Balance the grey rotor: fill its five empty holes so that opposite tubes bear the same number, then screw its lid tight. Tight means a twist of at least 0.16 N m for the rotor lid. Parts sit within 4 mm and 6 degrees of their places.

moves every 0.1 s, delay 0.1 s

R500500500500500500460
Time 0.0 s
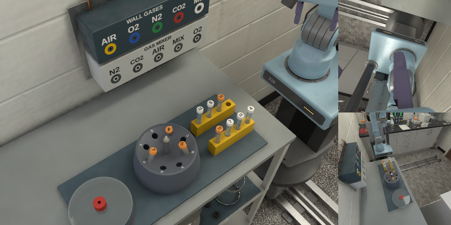C552 R580637430504599487412510546072e633589496

R497504498499500501460
R492509495498500501460
R484519490497501502465
R475530485496502504500
R470537483495502506500
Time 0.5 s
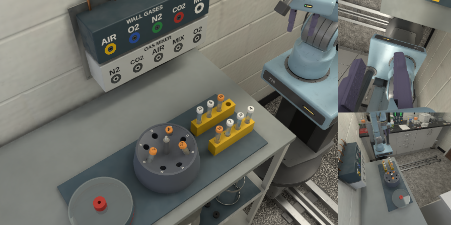C552 R575643426501599483412509546031e631589494

R469539482494502506500
R469541482493502506500
R470543483492502507500
R472543484492502507500
R473544484493503507500
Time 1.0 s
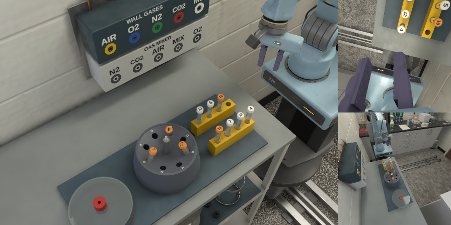C552 R559665417490595472413505549029e622589484

R474545485493503507500
R476546486492502507500
R478546487492502507500
R480544488492502507500
R485537491493501506500
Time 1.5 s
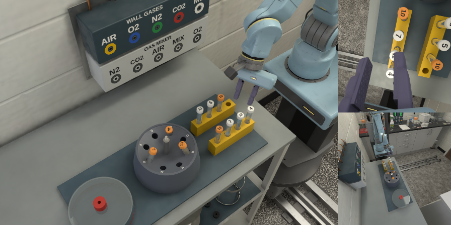C552 R546689409477589460415501552029e608593471

R489528495495501504500
R494517497497501503500
R498507499
hold
hold
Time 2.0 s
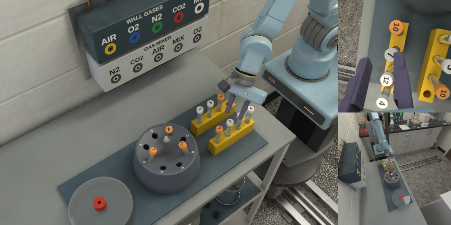C552 R542699407471585455416500554029e596597469

R498506499
R497514499
R496521499
R497523499500500499500
R499519498
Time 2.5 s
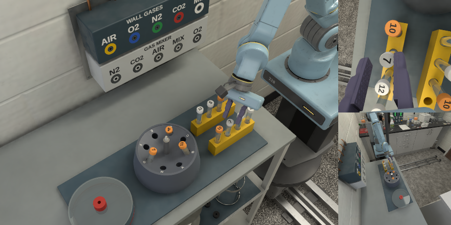C552 R541706406472585455416500554029e589599469

R502513498
R503506499
hold
hold
R500500500500500500470
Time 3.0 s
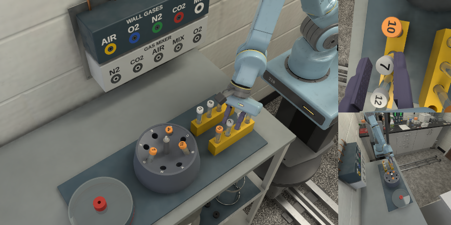C552 R541711406472585455416500554029e582603470

R500500500
hold
hold
hold
hold
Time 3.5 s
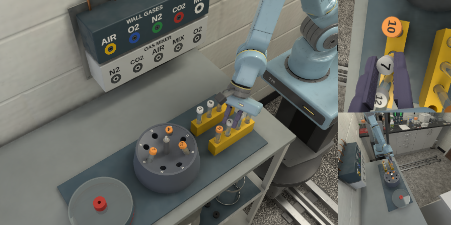C552 R541711406472585455416500554019e582603470

hold
hold
R500491500
R500482500500499500500
R501469500500496501500
R500459499500492500500
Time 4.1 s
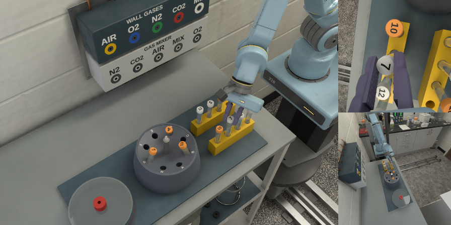C552 R541706406473585455415500552019e586600469

R499454498500487500500
R498456498500483500500
R492462496500482498500
R485468493501481497500
R476479490502482495500
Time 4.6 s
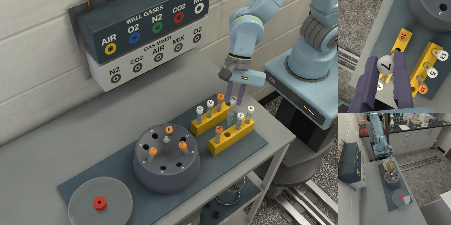C552 R539683404487585449404502527019e600595472

R470487488502483493500e462516492
R465494486502483492500
R461499484502484492500
R463502483502486492500
R466503485502487492500
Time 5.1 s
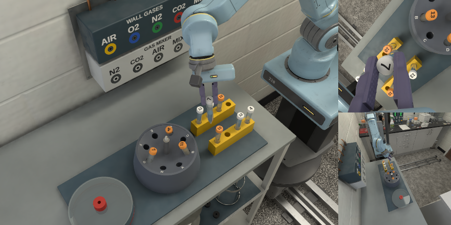C552 R521678397514587454401514496019e579605466

R470502487502488493500
R473503488502490494500
R477503488502491495500
R478503489501491495500
R481509491501492495500
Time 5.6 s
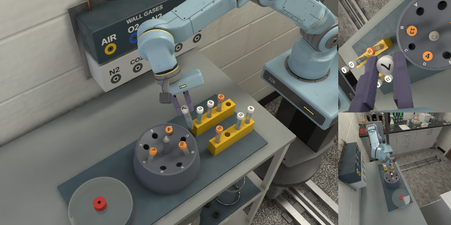C552 R506679390533586462406526477019e558625456

R484515493501493496500
R486517493501493496500
R491518495501495497500
R498519499
R501513501
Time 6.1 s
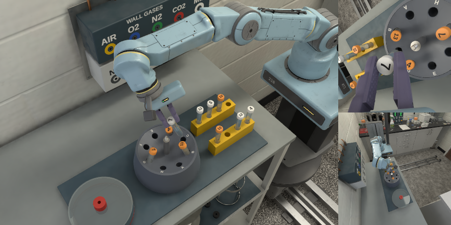C552 R499688387544584468412533467019e546650446

hold
hold
hold
R502506502
R504513504
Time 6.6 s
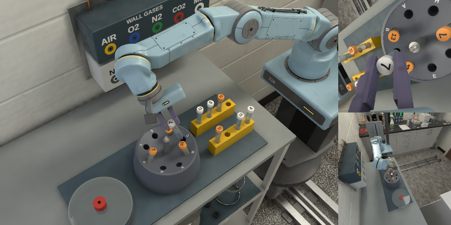C552 R499690387543584468412533467019e546649447

R505517505
R506519505
R507522505
R507524505
R507525505
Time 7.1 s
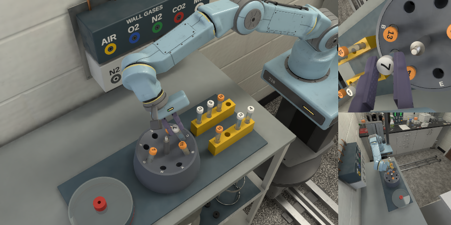C552 R502701390543584468412533467019e547644450

R506522505
R505517504
R503511502
R502505501
hold
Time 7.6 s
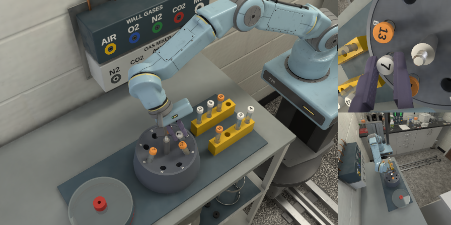C552 R505710392543584468412533467019e547643452

hold
hold
R500500500500500500510
R500500500500500500506
hold
hold
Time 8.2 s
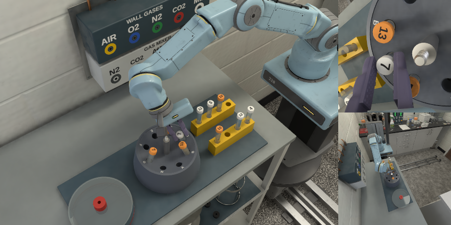C552 R505710392543584468411533467025e547642452

R499499500
R496493500
R494484500500500500505
R495470501e502495504
R499461503500501501500e506485507
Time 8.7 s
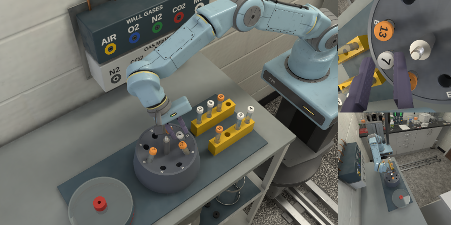C552 R504707392543584468411533467029e547643452

R504472509499506504500
R510489514498512506500
R512500520498515507500e526457520
R512503522498517507500e529459519
R513504522497517508500e529463519
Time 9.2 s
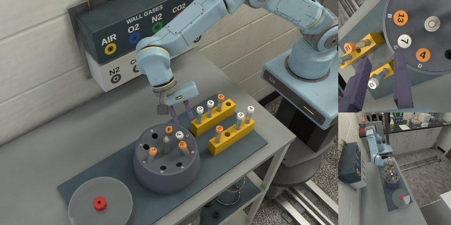C552 R506696398531586461405525480030e555626460

R513504523497517508500
R513505524498517508500
R513506523498517508500
R513507523497517508500
R513508524497517509500
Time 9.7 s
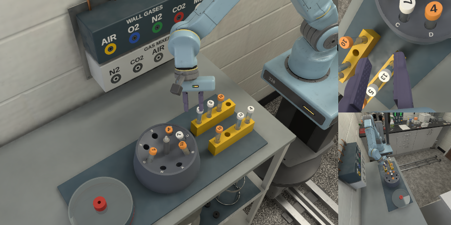C552 R513699410504587450401511511030e570610469

R511508521498515508500
R509507516499511505500
R505505510499507503500
hold
hold
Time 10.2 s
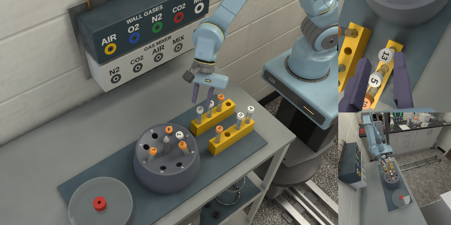C552 R519703419482584449406500534030e578603476

hold
hold
hold
R499499499
hold
R500500499
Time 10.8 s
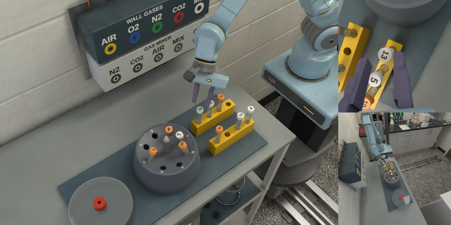C552 R519702420481584449406500534030e578603476

hold
hold
R500505498
R500510496
R500515495
R500517496
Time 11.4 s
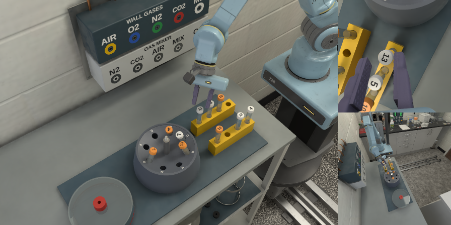C552 R519704418481584449406500534030e577604476

R502514498
R503510499
R503505500
hold
R500500500
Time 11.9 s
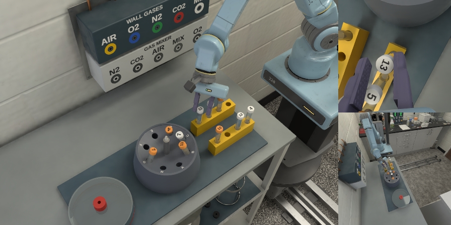C552 R520711417481584449406500534030e572607476

R500499500500500500470
hold
R500500500
hold
hold
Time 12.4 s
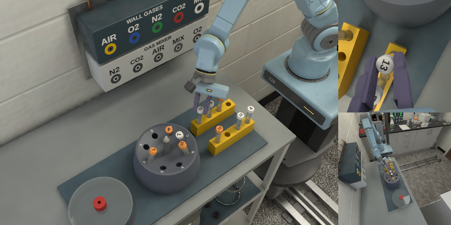C552 R520711417481584449406500534020e572607476

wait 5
R500501500
hold
hold
R499493500
R499484500
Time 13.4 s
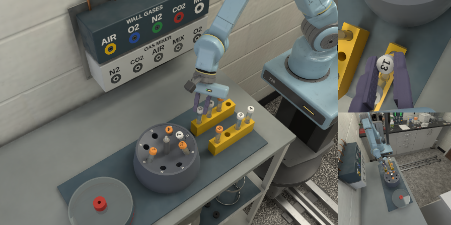C552 R520711417482584449406500534019e572607476

R500469500501498500500
R500457500500495500500
R500450499500492500500
R499449498500490501500
R493452490501489502500
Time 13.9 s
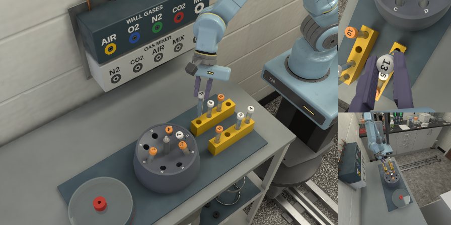C552 R519690417486584447403500525019e584600475

R485458482502488505500
R476474472503488508500e487509491
R469489465503489511500
R465498461503490512500
R465501459503490512500
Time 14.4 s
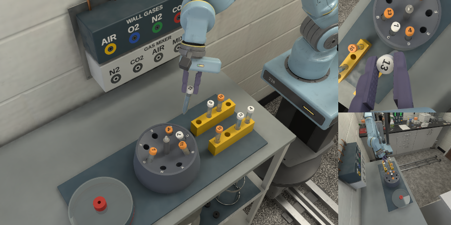C552 R508675404486585449401486504019e582602471

R465504461503491512500
R466509465503492512500
R473519475502494509500
R481529485501496506500
R488528494
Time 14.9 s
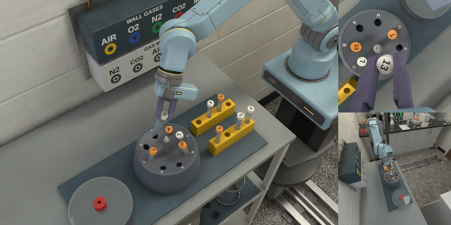C552 R492681387478584451406468489019e569615457

R495520498
R499511501
hold
hold
hold
R498506501
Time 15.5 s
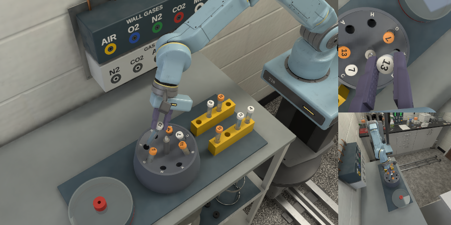C552 R490688386477584450406467488019e565619455

R496512503
R494518503499500499500
R493521502
R491523501
R491524501
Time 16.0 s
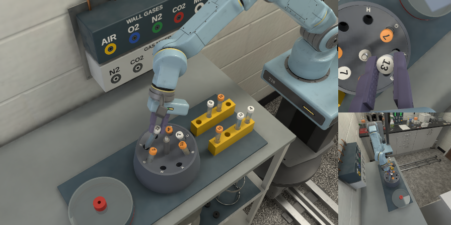C552 R487695387477583450406467488019e561623456

R491524502
R492523502
R494517501
R496511501
R498505501
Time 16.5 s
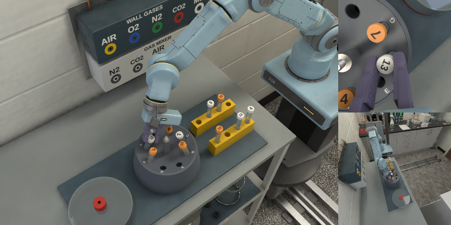C552 R483707387477583450406467488019e555630455

hold
hold
R500500500501500500510
R500500500501500500506
hold
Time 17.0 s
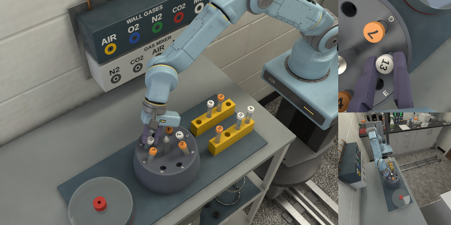C552 R482708387477584450406467488024e554631455

hold
R500499500
R502492502
R503483503500500500505
R504468503
R507461503499501499500e514480507
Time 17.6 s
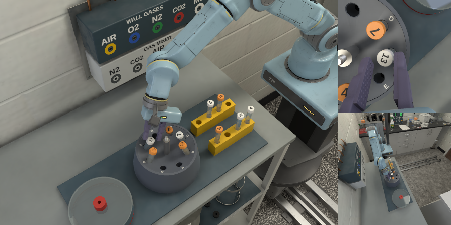C552 R483703388477584450406468488030e556628455

R525473506498507496500e521473511
R542494511497512492500e528469512
R552505513496515490500
R552507514496515490500
R553509514496515490500
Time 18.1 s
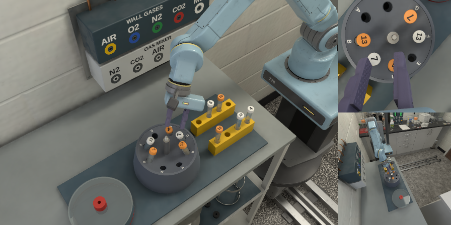C552 R502696393478584450403478507030e568614460

R552509513496515490500
R551511513496514490500
R547512512497513491500
R535511510498510493500
R524507506498507495500
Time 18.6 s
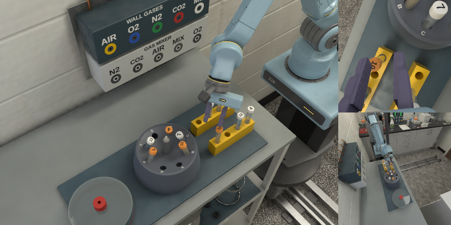C552 R528701400479584450406496533030e582603467

R511504503
hold
hold
hold
R499504497500500499500
R498509495
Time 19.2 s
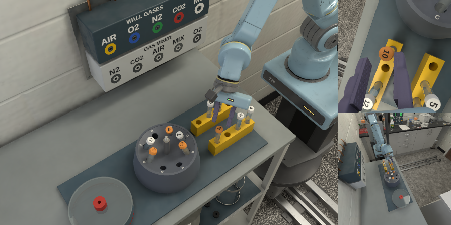C552 R533703402479584449407499537030e583602469

R498515494
R499516496
R500514497
R502510498
hold
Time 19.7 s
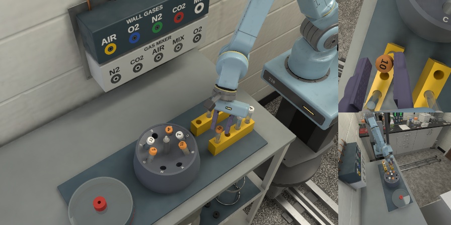C552 R532709399480584450407500537030e577606467

R501501500
R501500500
R501500500500499500470
R500500500
hold
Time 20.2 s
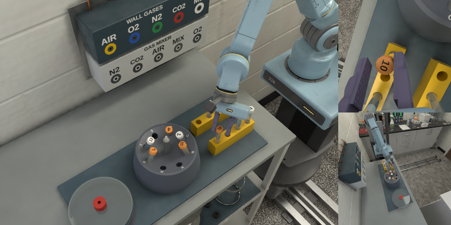C552 R533711399480584449407500537030e576607468

hold
hold
hold
hold
hold
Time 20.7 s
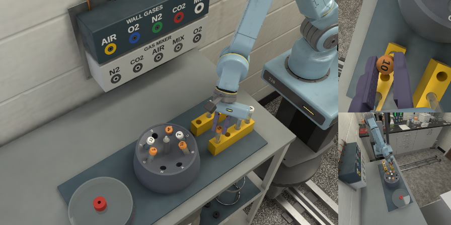C552 R533711399480584449407500537019e575607468

R500493500
R500483500500501500500
R500469500500502500500
R500459500500504500500e536482497
R500452500500506500500
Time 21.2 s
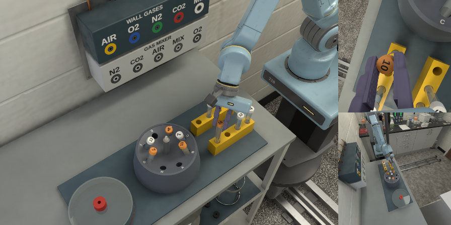C552 R533701399479584450408501539019e583603466

R498450501501508500500
R490452499502510502500
R480457496504512504500
R466473492506512506500
R455489489508511509500
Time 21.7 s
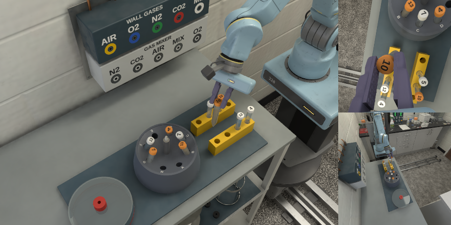C552 R527676398468585457416495554019e601596464

R449499488509510510500
R449502487510509509500
R449505488510509509500
R453510489508508509500
R465520494506506507500
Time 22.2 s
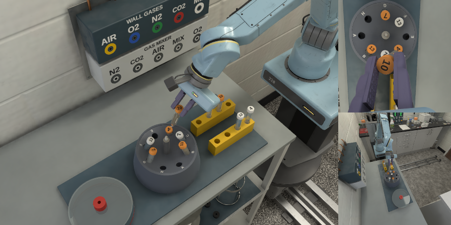C552 R500676392448583480430472565019e594607444

R478529500503503504500
R488529502501501501500
R495521503
R499511502500500500500
R500504501
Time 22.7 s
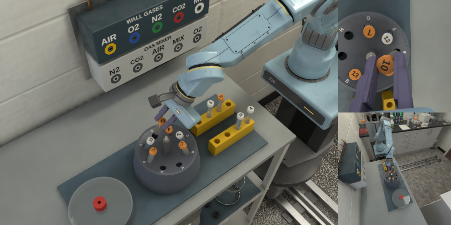C552 R491688391444581486434466567019e588616433

hold
hold
R499506502
R498513504501500499500
R496518505
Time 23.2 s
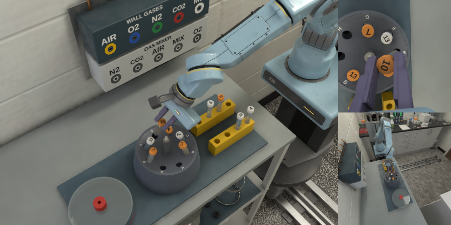C552 R491690392444581486434466567019e587617433

R496521505e495509493
R495523507e496510492
R495524507e493509495
R495524508e490508498
R495523507e489507499
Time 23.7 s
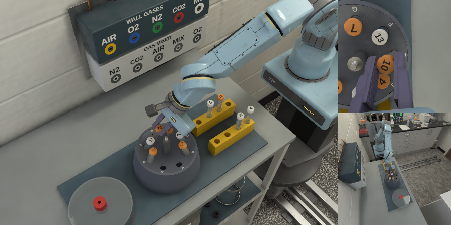C552 R488702395444582486434466567019e584621430

R496518506e491506500
R498511503e495504500
R499505502e498502500
Re499500500
hold
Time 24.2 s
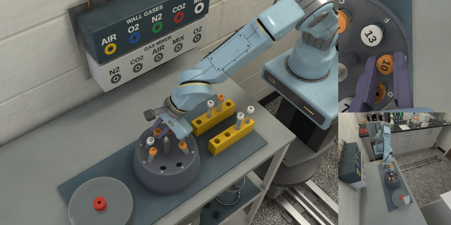C552 R487708397444582486434466567019e580624430

hold
R500501500500501500510
R500501500500501500506
hold
hold
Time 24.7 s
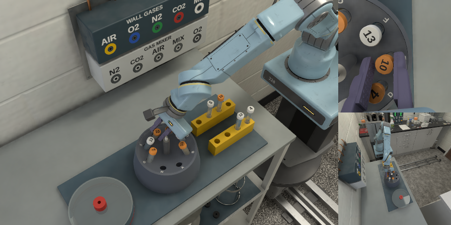C552 R487709398444582486434467568025e580624430

R500499500
R502492500
R504483500500500501505
R505469501
R507462503500500499500
R520473514497502497500
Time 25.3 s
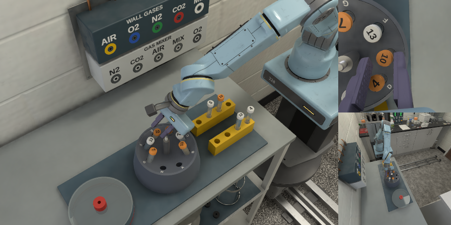C552 R488701398443581486435466568030e583620431

R534490525494503496500
R541501530493504495500
R543505530494505495500
R543507530494505495500
R544508531493505495500
